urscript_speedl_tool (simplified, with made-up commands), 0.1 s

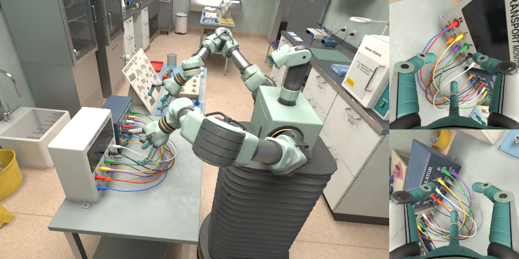R -143 570 1034, -66 75 5, 75 66 -6, 79, tips 0 -48 147, 41 24 146, -41 24 146. L -167 569 649, -67 75 2, -75 -67 1, 79, tips 0 48 146, 41 -24 146, -41 -24 146. Base. Camera 1614, 4 58 81, 100 -7 0

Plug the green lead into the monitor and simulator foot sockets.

right: speedl(in_tool([-0.004, 0.053, -0.146, 0.00, 0.00, 0.00]), a=5)
right: rq_move(112)
right: set_thumb([0.000, 0.000, 0.000])
right: set_index([0.000, 0.000, 0.000])
right: set_middle([0.000, 0.000, 0.000])
left: speedl(in_tool([0.038, -0.053, -0.144, 0.00, 0.00, 0.00]), a=5)
left: rq_move(111)
left: set_thumb([0.000, 0.000, 0.000])
left: set_index([0.000, 0.000, 0.000])
left: set_middle([0.000, 0.000, 0.000])
set_base([0.000, 0.000, 0.00])
